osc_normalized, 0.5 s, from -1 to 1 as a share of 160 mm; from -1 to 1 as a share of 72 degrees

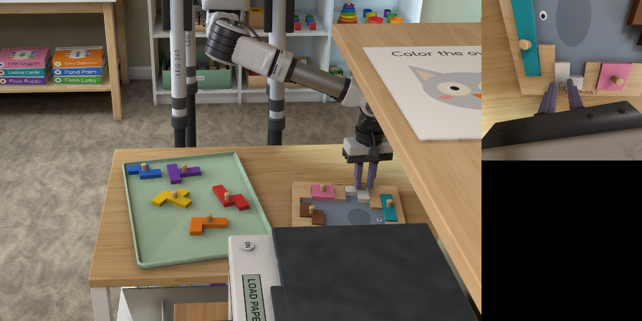R 671 361 41, 0 0 -100, 20 -98 0, 21. Base. Camera 2071 99 903, -87 -2 -50, -3 100 1

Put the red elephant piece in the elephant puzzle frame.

[0.028, -0.159, 0.322, 0.000, 0.000, 0.000, 0.45, 0.000, 0.000, 0.000]
